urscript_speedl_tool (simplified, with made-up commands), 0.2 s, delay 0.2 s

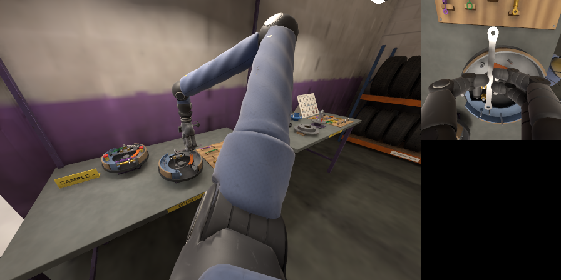R -134 443 750, 1 100 1, 50 0 -87, 4, tips 0 -15 159, 15 11 160, -15 11 161. Base. Head -76 27. Camera 577, 0 46 89, 100 0 0

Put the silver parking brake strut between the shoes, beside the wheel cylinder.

speedl(in_tool([-0.090, 0.001, 0.061, 0.00, 0.00, 0.00]), a=5)
rq_move(255)
set_thumb([0.000, 0.000, 0.000])
set_index([0.000, 0.000, 0.000])
set_middle([0.000, 0.000, 0.000])
set_base([0.000, 0.000, 0.00])
set_head([0.00, 0.00])
